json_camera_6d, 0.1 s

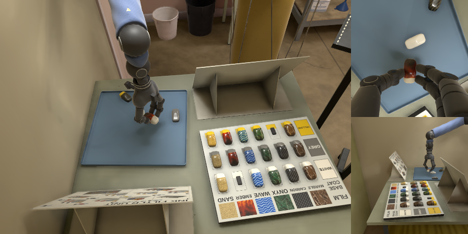R -99 -4 1033, 7 59 80, 57 -68 46, 23, tips 0 -22 176, 15 23 178, -15 24 177. Base. Camera 886, -6 -61 -79
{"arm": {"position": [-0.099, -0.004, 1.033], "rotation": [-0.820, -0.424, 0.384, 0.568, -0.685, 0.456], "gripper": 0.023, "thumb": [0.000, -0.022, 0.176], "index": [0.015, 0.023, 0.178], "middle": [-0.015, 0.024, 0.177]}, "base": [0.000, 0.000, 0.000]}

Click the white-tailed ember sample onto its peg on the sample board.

{"arm": {"position": [-0.056, 0.021, 1.009], "rotation": [-0.946, -0.214, 0.241, 0.315, -0.780, 0.541], "gripper": 0.008, "thumb": [0.000, 0.003, 0.164], "index": [0.015, 0.003, 0.170], "middle": [-0.015, 0.004, 0.170]}, "base": [0.000, 0.000, 0.000]}
